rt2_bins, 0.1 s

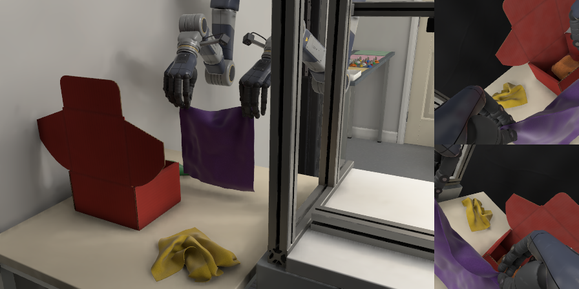R 490 -114 248, 8 3 -100, 96 26 9, 0, tips 15 41 122, 20 56 125, 4 56 124, -12 52 122, -28 54 109. L 490 76 247, 7 -10 -99, -99 14 -8, 0, tips 15 -39 126, 22 -52 126, 3 -50 126, -12 -47 122, -28 -49 109. Base. Camera 1452 559 549, -81 -49 -34, -51 86 -3

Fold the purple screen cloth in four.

0 133 129 132 128 128 128 255 128 128 128 128 128 128 128 128 128 128 128 128 128 128 128 133 130 129 128 128 128 255 128 128 128 128 128 128 128 128 128 128 128 128 128 128 128 128 128 128
